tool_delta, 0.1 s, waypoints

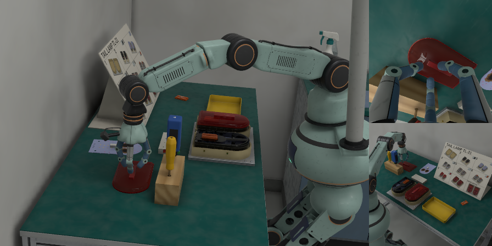R -114 807 1477, 0 100 0, 6 0 100, 36, tips 0 -25 147, 23 13 147, -23 13 147. Base. Camera 871, 3 40 91, 100 -6 0

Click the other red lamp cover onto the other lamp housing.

R500500520500500499501i501501500m500500499 B500501500
